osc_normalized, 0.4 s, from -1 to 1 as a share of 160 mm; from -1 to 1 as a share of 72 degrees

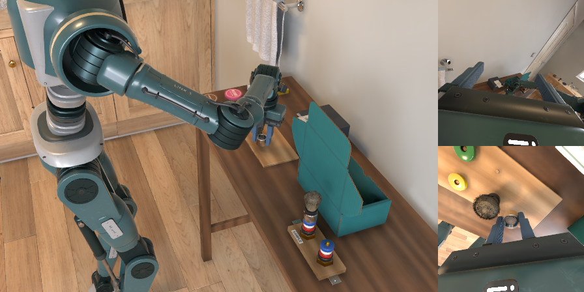R 481 -157 44, -2 2 -100, 68 -73 -3, 31. L 388 209 520, 65 -76 -7, -73 -64 23, 110. Base. Camera -71 -1198 962, 29 72 -63, 93 -38 -1

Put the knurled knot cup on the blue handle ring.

[-0.323, -0.370, 0.195, -0.003, -0.005, -0.080, 0.99, 0.000, 0.000, 0.000, 0.000, 0.000, 0.000, -1.00, 0.000, 0.000, 0.000]
